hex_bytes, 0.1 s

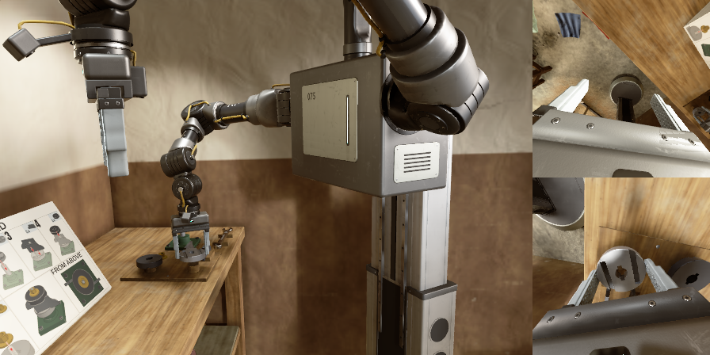R -245 417 1145, 0 100 0, -95 0 -33, 80. L -191 51 477, 0 100 0, -42 0 91, 110. Base. Camera 489, -1 16 99, 100 4 0

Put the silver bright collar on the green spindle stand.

78180776F8037FD98F517800800800800800800000800800800
